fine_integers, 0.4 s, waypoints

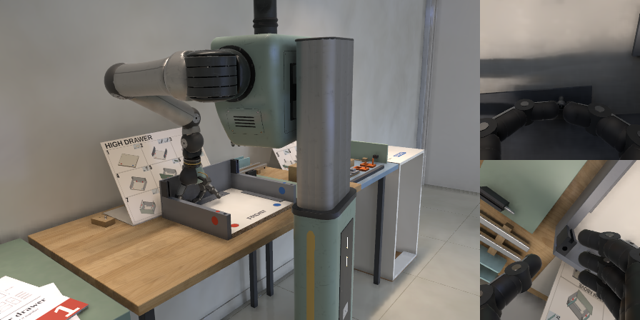R 359 -361 210, 1 0 -100, -51 86 0, 36, tips 0 -28 145, 23 26 147, 0 26 146, -23 26 146. L 405 -93 29, 13 -5 -99, 36 93 0, 3, tips 0 12 129, 23 -103 128, 0 -8 131, -23 -103 128. Base. Camera -440 994 521, 49 -84 -24, -87 -50 -4
35875,-36116,20997,-8307,30239,-19,3583,0,-2756,14467,2303,2610,14650,0,2597,14637,-2303,2583,14643,40497,-9276,2862,5461,29521,-442,260,0,1191,12879,2303,-10273,12838,0,-839,13112,-2303,-10341,12844,0,0,0

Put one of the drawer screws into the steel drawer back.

35920,-36134,20972,-8309,30246,-11,3639,0,-2792,14446,2303,2618,14644,0,2605,14631,-2303,2591,14637,40508,-9209,2847,5441,29492,-421,439,0,1290,12878,2303,-10173,12938,0,-940,13111,-2303,-10541,12644,-35,-40,-3
